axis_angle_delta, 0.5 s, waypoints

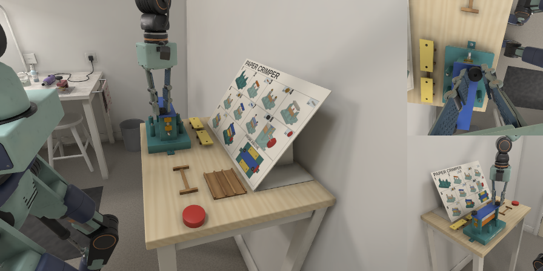R 375 138 155, 0 -1 -100, -91 -42 1, 25. Base. Camera 329 -490 399, 25 84 -49, 96 -27 2

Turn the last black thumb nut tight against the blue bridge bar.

position: 0.0 0.0 0.0; rotation: 0.00 -0.01 -1.00 64.7; gripper: 2.2
base: 0.0 0.0 0.0
